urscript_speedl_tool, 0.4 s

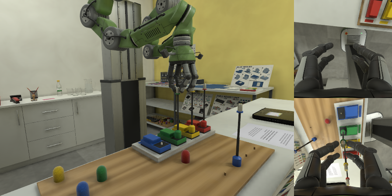R 125 72 623, 0 100 0, -58 0 82, 18, tips 19 -17 146, 18 17 146, -18 16 146, -18 -17 146. L 225 64 969, 0 100 0, -72 0 -70, 49, tips 18 33 147, 18 -32 147, -18 -32 147, -18 32 147. Base. Camera 1057, -1 17 99, 100 3 0

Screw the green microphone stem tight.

speedl(in_tool([0.014, 0.033, 0.000, 0.01, 0.00, -2.16]), a=5) # right
rq_move(218) # right
set_thumb([0.000, 0.000, 0.000]) # right
set_index([0.000, 0.000, 0.000]) # right
set_middle([0.000, 0.000, 0.000]) # right
set_ring([0.000, 0.000, 0.000]) # right
speedl(in_tool([0.000, 0.000, 0.000, 0.00, 0.00, 0.00]), a=5) # left
rq_move(155) # left
set_thumb([0.000, 0.000, 0.000]) # left
set_index([0.000, 0.000, 0.000]) # left
set_middle([0.000, 0.000, 0.000]) # left
set_ring([0.000, 0.000, 0.000]) # left
set_base([0.000, 0.000, 0.000])
